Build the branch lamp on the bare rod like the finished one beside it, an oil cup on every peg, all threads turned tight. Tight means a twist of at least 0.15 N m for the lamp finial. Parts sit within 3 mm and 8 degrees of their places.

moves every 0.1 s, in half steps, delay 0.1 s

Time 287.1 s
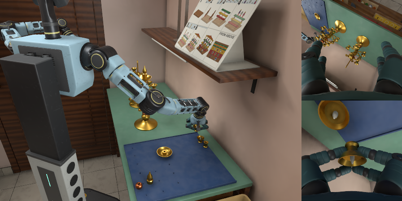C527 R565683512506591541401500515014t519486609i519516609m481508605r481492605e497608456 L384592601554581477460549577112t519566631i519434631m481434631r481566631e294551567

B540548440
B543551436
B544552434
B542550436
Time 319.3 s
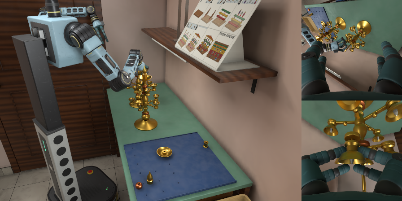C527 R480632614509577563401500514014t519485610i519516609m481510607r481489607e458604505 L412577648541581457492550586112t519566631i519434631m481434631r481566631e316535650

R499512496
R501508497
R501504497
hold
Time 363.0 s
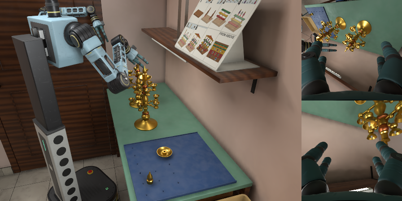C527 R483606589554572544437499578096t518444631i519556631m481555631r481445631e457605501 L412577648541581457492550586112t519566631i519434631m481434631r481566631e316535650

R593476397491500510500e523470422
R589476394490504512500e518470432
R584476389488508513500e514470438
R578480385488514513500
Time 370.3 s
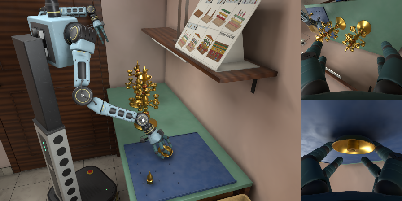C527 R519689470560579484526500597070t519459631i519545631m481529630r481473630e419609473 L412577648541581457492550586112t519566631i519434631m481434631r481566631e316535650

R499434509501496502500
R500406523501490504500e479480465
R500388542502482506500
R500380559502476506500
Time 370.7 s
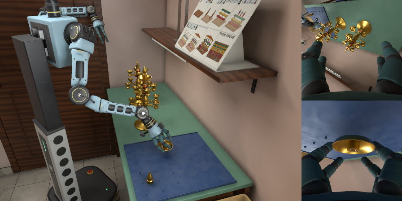C527 R519677472559579486523500597070t519459631i519545631m481528631r481473630e416607469 L412577648541581457492550586112t519566631i519434631m481434631r481566631e316535650

R500380572502472506500
R501382580500470506500
R501386587501468508500
R502388589501468508500
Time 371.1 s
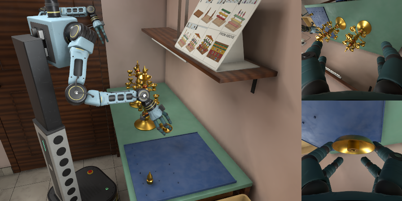C527 R519657484558582495508500600070t519459631i519545631m481528631r481473630e416602462 L412577648541581457492550586112t519566631i519434631m481434631r481566631e316535650

R501390591500468506500e549486482
R499392592500466506500
R498394594499466504500
R496396595501466504500
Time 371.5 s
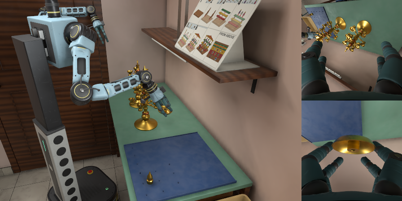C527 R520639500554584505489501599070t519459631i519545631m481528631r481473630e423599458 L412577648541581457492550586112t519566631i519434631m481434631r481566631e316535650

R497396599501468504500
R495398599501466504500
R494400602501466502500
R490404603501466502500
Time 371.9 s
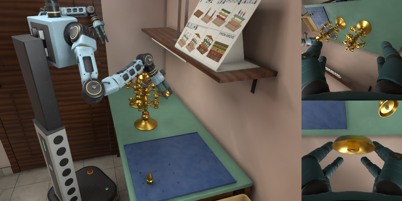C527 R519622517550585516470500595070t519459631i519545631m481528631r481473630e436597458 L412577648541581457492550586112t519566631i519434631m481434631r481566631e316535650

R485408607500466500500
R480412609502466499500e596474542
R475420613503466497500e587474547
R467430616505466496500e581476554
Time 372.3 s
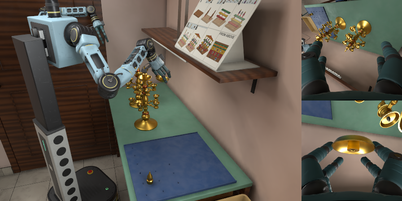C527 R517607536546585525452501588070t519459631i519544631m481528631r481473630e453593462 L412577648541581457492550586112t519566631i519434631m481434631r481566631e316535650

R456444620504464494500e571478557
R446460621506464494500e556490563
R437478620506464494500
R428494619509466495500
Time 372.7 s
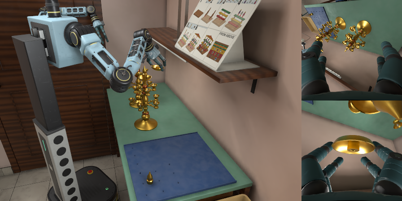C527 R510598556543583535436501577070t519459631i519544631m481528631r481473630e465589471 L412577648541581457492550586112t519566631i519434631m481434631r481566631e316535650

R423504617507466495500
R418506614506464498500
R420500616504462499500e511522591
R425488616504462501500e510518605
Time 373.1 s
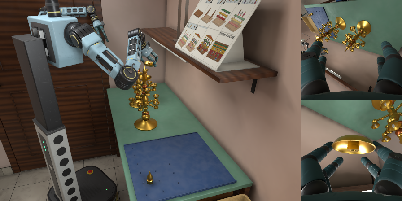C527 R497599576537581545422501562070t519459631i519544631m481528631r481473630e470591483 L412577648541581457492550586112t519566631i519434631m481434631r481566631e316535650

R431478620504464501500e508512612
R436472623506466498500e504502613
R438478624509470497500
R441488625511476496500
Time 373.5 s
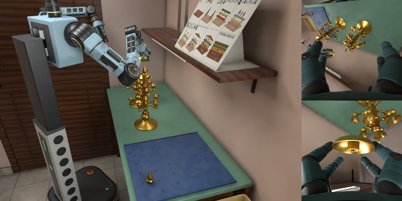C527 R486596597527580553411500545070t519459631i519544631m481528631r481473630e471594501 L412577648541581457492550586112t519566631i519434631m481434631r481566631e316535650

R447502619509482497500
R457514605508488497500
R469522579506492498500
R480526550
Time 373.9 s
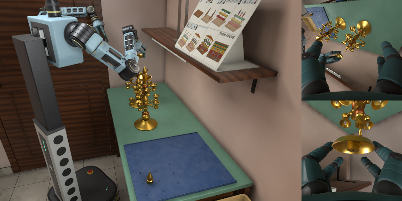C527 R478597617523577559407500536070t519459631i519544631m481528631r481473630e469593517 L412577648541581457492550586112t519566631i519434631m481434631r481566631e316535650

R490522525
hold
hold
Ri501484499
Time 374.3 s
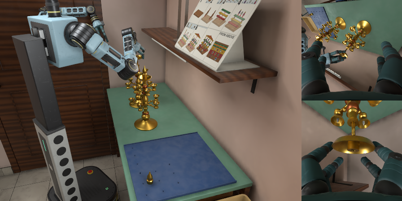C527 R476601623523576560406500535070t519459631i519544631m481528631r481473630e467594521 L412577648541581457492550586112t519566631i519434631m481434631r481566631e316535650

hold
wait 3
R500498494
hold
hold
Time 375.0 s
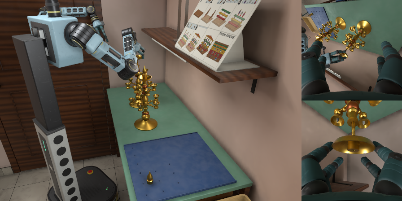C527 R476601623523576561406500535070t519459631i519544631m481528631r481473630e467594521 L412577648541581457492550586112t519566631i519434631m481434631r481566631e316535650

hold
Ri501484499
Ri501484499
Ri501484499
R499500496501500497500i501484499
R499502496504500492500i501484499
R498506494505500490500i501484499
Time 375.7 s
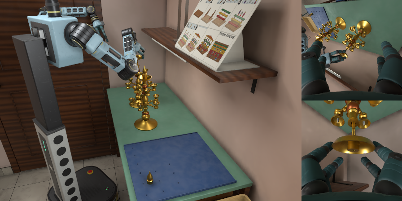C527 R476601623523576561406501535070t519459631i519544631m481528631r481473630e467594521 L412577648541581457492550586112t519566631i519434631m481434631r481566631e316535650

R496506495505500490500i501484499
R498508494504500492500i501484499
R499510496i501484499
R499512496i502484499
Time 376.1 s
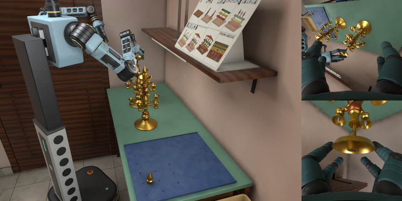C527 R476603622528573563406505535070t519459631i519544631m481528631r481473630e467595519 L412577648541581457492550586112t519566631i519434631m481434631r481566631e316535650

R499512496i502484499
R499512496i502484499
R501512496i502484499
R501510496i502484499
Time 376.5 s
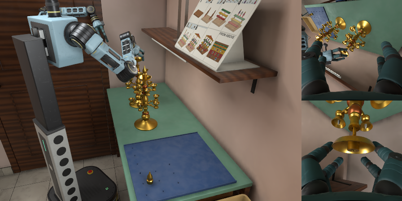C527 R476605622528573563406505535070t519459631i519544631m481528631r481473630e466596518 L412577648541581457492550586112t519566631i519434631m481434631r481566631e316535650

Ri502484499
Ri502484499r500499500
Ri502484499
Ri502484499m500501500
Ri502484499
R501506496i502484499
R501518496i502484499m500499500r500501500
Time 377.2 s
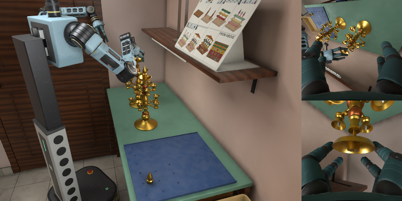C527 R476606622528573563406505535070t519459631i519545631m481528630r481472630e466596517 L412577648541581457492550586112t519566631i519434631m481434631r481566631e316535650

R501528496i502483499m500499500
R501530496i502483499
R501522496i502483499
Ri502484499
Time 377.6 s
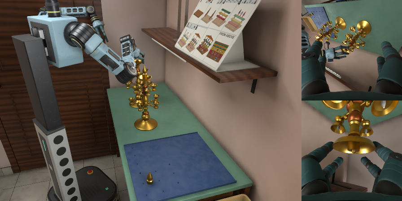C527 R476610622528573563407505535069t519459631i519545631m481528631r481473630e465597516 L412577648541581457492550586112t519566631i519434631m481434631r481566631e316535650

R501504496t500508499i502484499m500501500r500499500
Ri502485499
Ri502485500m500502500r500498500
Rt500506500i502486500m500502500r500498500
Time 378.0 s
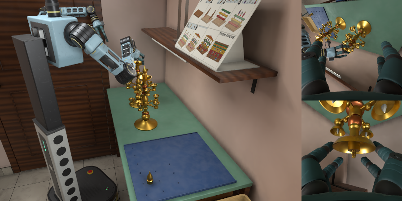C527 R476612622528573563406505535070t519460631i519545631m481528631r481473630e465598515 L412577648541581457492550586112t519566631i519434631m481434631r481566631e316535650

Rt500503500i501493500m500501500r500499500
R499498496500498500500t500499500i500501500m500499500r500501500
R501496496500496500500t500498500i500502500m500501500r500499500
R501496496500494500500t500496500i500504500m500504500r500496500
R499498498500494500500t500489500i500511500m500519500r500481500
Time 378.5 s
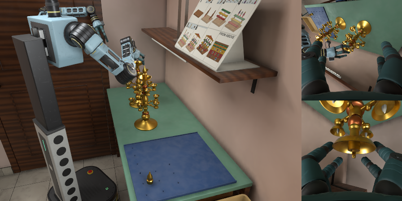C527 R476612622527573563406506534074t519458631i519548631m481529630r481472630e465598515 L412577648541581457492550586112t519566631i519434631m481434631r481566631e316535650

R499498498500494500500t500484500i500519499m500525500r500474500
R497496491501494502500t500489500i500515499m500522500r500477500
R494492477t500495500i500505500m500513500r500486500
R490486461501498504500i500494500
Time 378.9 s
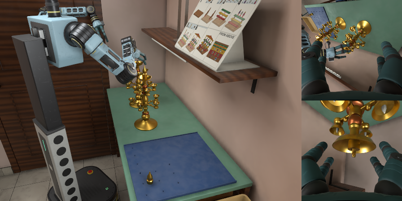C527 R476612622524573564405505530104t519444631i519564630m481552631r481448631e466597515 L412577648541581457492550586112t519566631i519434631m481434631r481566631e316535650

R487478445501500504500i500492501
R482470438501500504500m500501500e504506458
R480464439501500504500i500497500
R482460443501500504500
